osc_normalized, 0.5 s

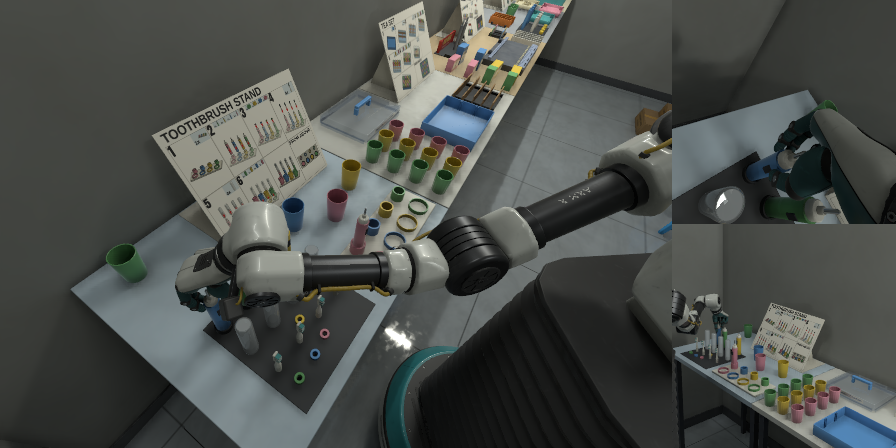R 721 -166 106, 0 0 -100, 99 -14 0, 21, tips 15 28 124, 24 63 125, 6 64 125, -10 40 62, -21 40 56. Base. Camera 566 109 643, -13 -64 -76, -99 11 8

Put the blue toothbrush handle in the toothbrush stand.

[-0.006, -0.007, 0.000, 0.000, 0.000, 0.000, 0.88, 0.000, 0.000, 0.000, 0.000, 0.000, 0.000, 0.000, 0.000, 0.000, 0.001, 0.005, -0.024, -0.006, 0.008, -0.022, 0.000, 0.000, 0.000]
